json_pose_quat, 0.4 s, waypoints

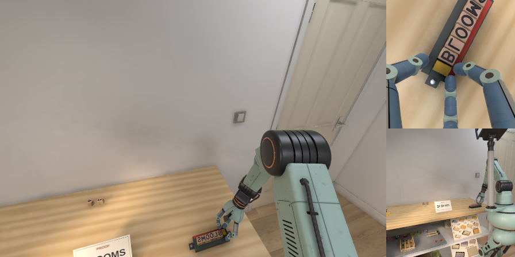R 386 -44 847, -7 43 -90, 100 3 -7, 31, tips 0 -44 147, 11 7 147, -12 7 147. Base. Camera 61 187 1566, 86 -22 -46, -25 -97 0
{"arm": {"position": [0.386, -0.044, 0.847], "rotation": [0.180, -0.686, -0.693, -0.131], "gripper": 0.031, "thumb": [0.000, -0.044, 0.147], "index": [0.011, 0.007, 0.147], "middle": [-0.012, 0.007, 0.147]}, "base": [0.000, 0.000, 0.000]}

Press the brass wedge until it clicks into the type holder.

{"arm": {"position": [0.407, -0.043, 0.864], "rotation": [0.026, -0.704, -0.710, -0.014], "thumb": [0.000, -0.043, 0.147], "index": [0.012, 0.007, 0.147]}}
